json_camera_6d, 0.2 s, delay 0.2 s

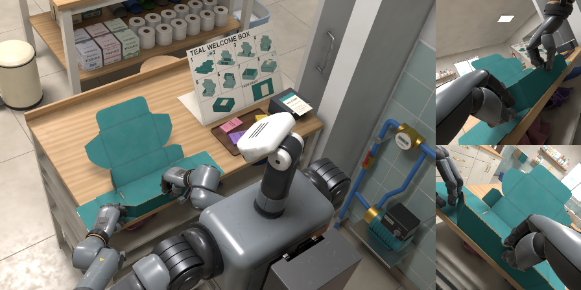R -157 158 1617, -21 61 76, -70 -64 33, 0, tips 17 41 122, 24 56 124, 6 53 124, -13 50 121. L -301 230 1553, 18 13 98, -6 99 -12, 4, tips 17 -36 124, 24 -57 125, 6 -56 124, -13 -57 121. Base. Camera 1357, 10 -68 -73
{"right": {"position": [-0.157, 0.158, 1.617], "rotation": [-0.687, 0.461, -0.562, -0.696, -0.640, 0.325], "gripper": 0.000, "thumb": [0.017, 0.041, 0.122], "index": [0.024, 0.056, 0.124], "middle": [0.006, 0.053, 0.124], "ring": [-0.013, 0.050, 0.121]}, "left": {"position": [-0.301, 0.230, 1.553], "rotation": [0.982, 0.036, -0.184, -0.059, 0.991, -0.121], "gripper": 0.004, "thumb": [0.017, -0.036, 0.124], "index": [0.024, -0.057, 0.125], "middle": [0.006, -0.056, 0.124], "ring": [-0.013, -0.057, 0.121]}, "base": [0.000, 0.000, 0.000]}

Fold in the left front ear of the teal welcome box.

{"right": {"position": [-0.158, 0.162, 1.622], "rotation": [-0.688, 0.462, -0.559, -0.696, -0.637, 0.331], "gripper": 0.000, "thumb": [0.022, 0.074, 0.104], "index": [0.022, 0.035, 0.114], "middle": [0.006, 0.042, 0.118], "ring": [-0.013, 0.043, 0.117]}, "left": {"position": [-0.288, 0.198, 1.580], "rotation": [0.969, 0.086, -0.231, -0.111, 0.989, -0.098], "gripper": 0.004, "thumb": [0.017, -0.036, 0.124], "index": [0.024, -0.057, 0.124], "middle": [0.006, -0.058, 0.124], "ring": [-0.014, -0.057, 0.121]}, "base": [0.000, 0.000, 0.000]}
